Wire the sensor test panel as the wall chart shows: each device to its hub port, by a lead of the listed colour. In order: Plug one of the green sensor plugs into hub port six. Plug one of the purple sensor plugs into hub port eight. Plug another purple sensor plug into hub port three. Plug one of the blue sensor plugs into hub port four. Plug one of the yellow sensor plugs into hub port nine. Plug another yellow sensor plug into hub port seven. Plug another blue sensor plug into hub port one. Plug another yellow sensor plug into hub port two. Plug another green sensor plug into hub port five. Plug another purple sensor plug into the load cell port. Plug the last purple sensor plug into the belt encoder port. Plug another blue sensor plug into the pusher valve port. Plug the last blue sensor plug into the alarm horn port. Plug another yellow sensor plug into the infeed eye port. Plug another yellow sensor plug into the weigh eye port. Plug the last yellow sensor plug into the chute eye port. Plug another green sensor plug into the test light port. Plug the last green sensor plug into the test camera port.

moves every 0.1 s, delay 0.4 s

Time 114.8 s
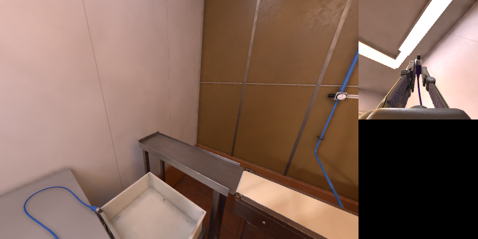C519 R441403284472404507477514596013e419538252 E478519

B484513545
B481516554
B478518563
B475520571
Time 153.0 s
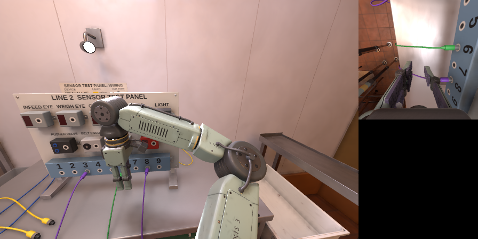C519 R457579334501600501492499600029e540549318 E478519

hold
hold
hold
hold
hold
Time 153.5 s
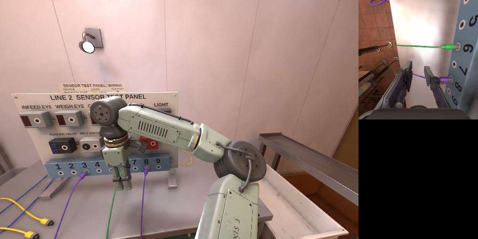C519 R457579334501600502492499600029e539549318 E478519

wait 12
R500500500500501500500
R501500499500505500500
R503500497500511500500
R505499495500520500500
R507499495500527500500e509486486
R508499495499530501500e511485483
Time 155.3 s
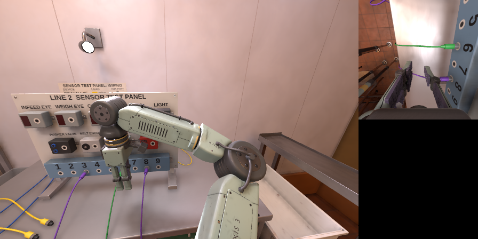C519 R457579334501600502493499600029e540549318 E478519

R509499495499530501500e511486483
R509499495499530500500e510489485
R510499496499530500500e508499493
R510500497500531500500e508501494
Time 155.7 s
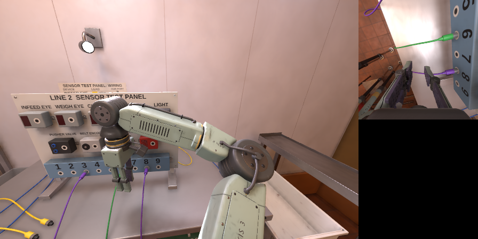C519 R459579332502600501519498598028e542546315 E478519

R510500498500531500500e508497491
R511499498499530499500e508501494
R512499499499530499500e508501493
R513500501500530499500e509498490
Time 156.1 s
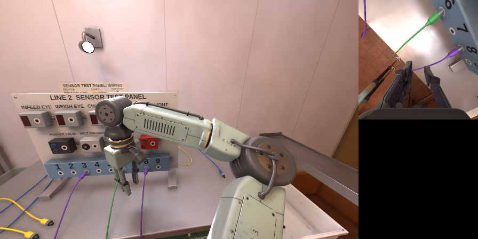C519 R462578330501600500558500582029e546542309 E478519

R513500502500530499500e509502493
R514500503500530500500e509503493
R515501506500530499500e509505494
R517500507500531499500e509505494
